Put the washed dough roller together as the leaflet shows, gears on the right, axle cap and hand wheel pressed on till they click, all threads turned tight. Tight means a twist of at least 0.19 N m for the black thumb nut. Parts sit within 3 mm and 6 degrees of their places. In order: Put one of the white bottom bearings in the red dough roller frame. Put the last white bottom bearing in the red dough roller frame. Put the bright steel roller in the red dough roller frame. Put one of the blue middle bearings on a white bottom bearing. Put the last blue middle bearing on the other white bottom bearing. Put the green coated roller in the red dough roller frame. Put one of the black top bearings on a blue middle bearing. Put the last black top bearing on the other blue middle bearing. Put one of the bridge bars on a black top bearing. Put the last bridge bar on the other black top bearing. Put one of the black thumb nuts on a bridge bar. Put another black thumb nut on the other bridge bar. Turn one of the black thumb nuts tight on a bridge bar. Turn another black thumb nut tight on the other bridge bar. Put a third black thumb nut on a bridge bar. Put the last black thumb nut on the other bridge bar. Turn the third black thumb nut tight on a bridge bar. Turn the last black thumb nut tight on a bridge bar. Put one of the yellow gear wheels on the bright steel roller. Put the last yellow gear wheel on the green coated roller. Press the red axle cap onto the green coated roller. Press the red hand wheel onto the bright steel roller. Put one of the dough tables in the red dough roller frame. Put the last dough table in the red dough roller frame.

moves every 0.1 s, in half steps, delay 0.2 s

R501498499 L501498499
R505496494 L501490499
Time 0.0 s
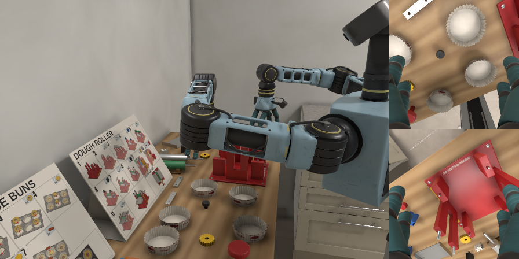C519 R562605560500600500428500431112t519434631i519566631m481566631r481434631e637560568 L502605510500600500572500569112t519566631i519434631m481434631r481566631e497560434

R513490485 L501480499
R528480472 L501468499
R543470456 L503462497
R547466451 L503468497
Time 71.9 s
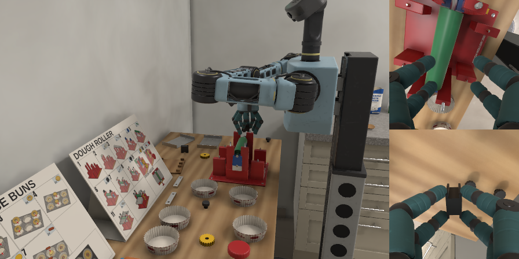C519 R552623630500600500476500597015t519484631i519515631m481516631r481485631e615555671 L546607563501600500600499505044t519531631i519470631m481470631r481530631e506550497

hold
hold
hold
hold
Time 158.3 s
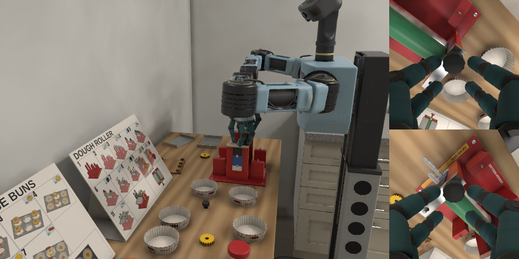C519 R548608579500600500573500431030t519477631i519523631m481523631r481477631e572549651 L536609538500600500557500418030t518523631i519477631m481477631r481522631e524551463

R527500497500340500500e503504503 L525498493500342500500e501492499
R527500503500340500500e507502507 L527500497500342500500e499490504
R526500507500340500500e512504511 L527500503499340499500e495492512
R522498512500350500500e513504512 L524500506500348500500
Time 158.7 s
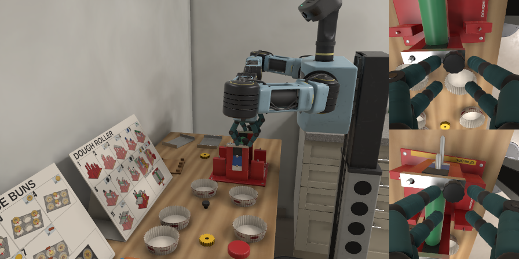C519 R552609578500600500599500511030t519477631i519523631m481523631r481477631e572550651 L540609536500600501599500489030t518523631i519477631m481477631r481523631e525550462

R517498511500390500500 L519498506500388500500
R510498507500436500500 L512498505500434500500
hold
hold
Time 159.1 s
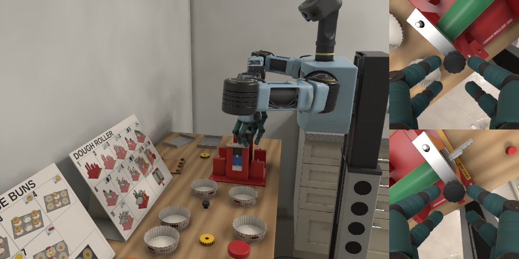C519 R555608579500600500566500575030t519477631i519523631m481523631r481477631e574550653 L543609537500600500580500560030t518523631i519477631m481477631r481523631e524549463

hold
hold
R501502501500492500500t500504500i500495500m500496500r500505500 L503500500500494500500t500494500i500505500m500505500r500495500
R503502503500486500500 L506502500500488500500
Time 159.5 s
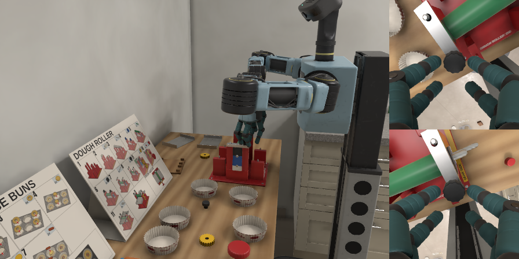C519 R555608579500600500560500580030t519477631i519523631m481523631r481477631e574550653 L543609537500600500575500566030t518523631i519477631m481477631r481523631e524549464

R503502503500486500500t500504500i500495500m500496500r500505500 L506502500500488500500t500497500i500503500m500503500r500498500
R503500500500498500500t500500501i500498500m500499500r500501500 L503500500500500500500t500494498i500509497m500509497r500491497
R497500494500542500500t500506498i500490496m500491497r500510496 L496500496500542500500t500490496i500516494m500515494r500485494
R491500489500590500500t500513495i500479491m500480492r500520491 L488500492500590500500t500490496i500517493m500515494r500485494
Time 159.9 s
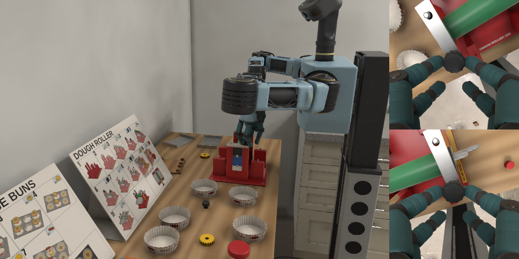C519 R555609580500600500556500583023t519480631i519519631m481519631r481482631e574551654 L544609537500600500572500569021t518519631i519481631m481482631r481518631e524549464

R485500487500628500500t500517493i500473487m500476489r500525488e487496488 L483498489500628500500t500490496i500517494
R481498488500646500500t500514494i500476489m500484492r500515492e487492485 L480498492500646500500t500491497i500515495m500504499r500497499
R478498491500652500500t500514495i500477490m500490496r500509496e488492486 L477498498500652500500t500492497i500514495m500501500r500499500
R476498497500654500500t500512496i500480492m500493497r500507498e492492490 L478498504501654501500t500493498i500513496r500500501
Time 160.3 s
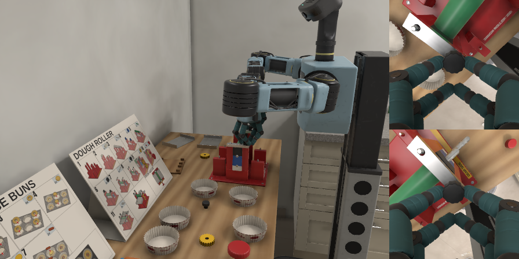C519 R553609578500600500591500541019t519482630i519517630m481506626r481495626e572550652 L541609536500600500598500521019t518517630i519482631m481493627r481507626e525550462

R476498502500654500500t500511497i500481493m500494498r500505499 L479498508501654501500i500512496m500499500
R479498508500654500500t500510497i500482493m500495498r500504498 L481498512501654501500t500494499i500511497m500499501r500501501e497498506
R481498512501654501500t500508498i500484495m500497499r500502499 L485498516500656500500t500495499i500510497m500498501r500502501
R485500516501654501500t500506498i500487496m500499500r500500499 L490498520500656500500t500496499i500508498m500497502r500503501
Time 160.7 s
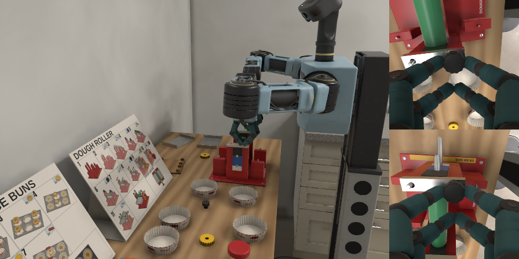C519 R549609578501600500592499460019t519483630i519518631m481507627r481495627e571549651 L537609537500600500581500442020t518517631i519482631m481492627r481508628e525551462

R488500519501654501500t500505499i500489497m500502501r500498501 L494500522500656500500t500497499i500507498m500496502r500504502
R492500520500648500500t500504499i500491497m500503501r500497502e513494512 L498500523500648500500t500498499i500505498m500495501r500505501
R496498516500608500500t500503499i500492497m500504501r500496502 L501500517500608500500m500495501r500505501
R499498510500564500500i500493498m500504501r500496501 L503498511500564500500t500499500i500504499m500496501r500504501
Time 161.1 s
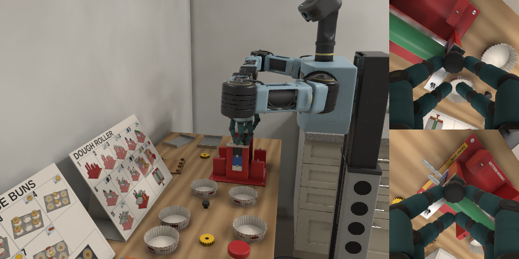C519 R547609581500600500533500405020t518482631i519518631m481509628r481492628e573549652 L535609540500600500512500401021t518518631i519481631m481489629r481511629e523551465

Rt500503499i500494498m500504501r500496501 Lt500497499i500507498m500501500r500499500
Rt500504499i500493498m500502501r500499500 Lt500493498i500512496m500506498r500494498
Rt500506498i500490496m500498499r500503499 Lt500492497m500507497r500493497
Rt501507498i500487496m500495498r500505498 Lt500493498i500512496
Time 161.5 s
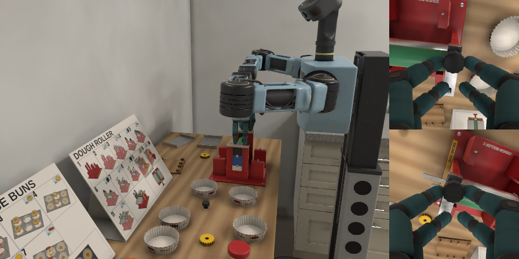C519 R547609582500600500505500400021t518481631i519518631m481513629r481489629e574548653 L535609542500600500484500401020t518518631i519482631m481488629r481512629e523552466

Rt501510496i500483493m500490496r500509496 Lt500491497i500515495m500506498r500494498
R501500501500508500500t500520492i500469485m500479489r500520489 L503498500500508500500t500482492i500529486m500517491r500483491
R503500503500514500500t500529484i500457470m500470478r500530477 L504500501500514500500t500472485i500542473m500529480r500471480
R503498503500514500500t500530483i500456468m500470477r500530477 L504498501500514500500t500470483i500544468m500530477r500470477
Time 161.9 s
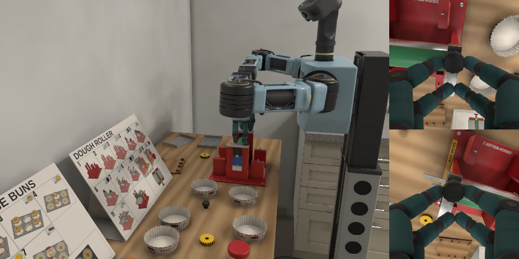C519 R546609582500600500505500400019t518482630i519517631m481506627r481495627e574548653 L535609542500600500483500401019t518517631i519482631m481494627r481506627e523552466

Ri500456468m500470477r500530477 Lt500470483i500544468m500530477r500470477
hold
R503498500501506501500t501529484i500456467 L503498500500506500500i500544468
R504498504501528501500 L504498504500528500500
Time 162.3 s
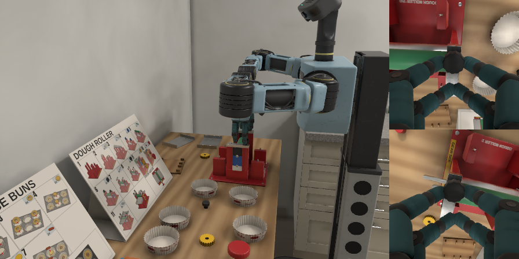C519 R546609582500600500499500400017t518483630i519517631m481505626r481496626e574549653 L536609542500600500478500403017t518516630i519483631m481495626r481505626e523552467

R506498508501556501500 L506498508500556500500
R506498511500578500500 L509498511499578501500e494498513
R508498512500588500500 L512498511499588501500e495492514
R510498512501592499500e510498509 L512498511501590501500
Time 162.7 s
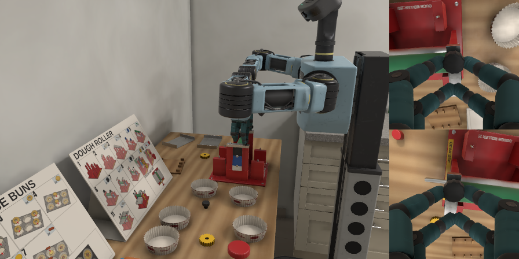C519 R546609583500600500477500403017t518483630i519517631m481505626r481496626e575548654 L536609543500600500456500410017t518516630i519483631m481495626r481505626e522552468

R512498511501592499500e512496511 L513498509500592500500
R513498509501592499500e510494509 L515498508500592500500
R515498508500594500500e510494507 L516498506500592500500
R515498508500594500500e510498507 L517498505500594500500
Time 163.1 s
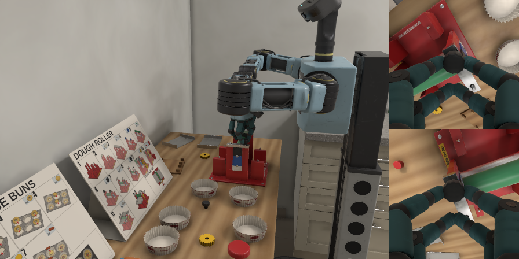C519 R548609585500600500434500425017t518483630i519517631m481505626r481496626e577548656 L537609545500600500419500441017t519516630i519483631m481495626r481505626e522551470

R516498506500594500500e510498507 L519498503500594500500
R517498505500594500500e510496507 L518498501500594500500
R516498504500590500500 L518498498500588500500
R513498501500568500500 L515498495500566500500
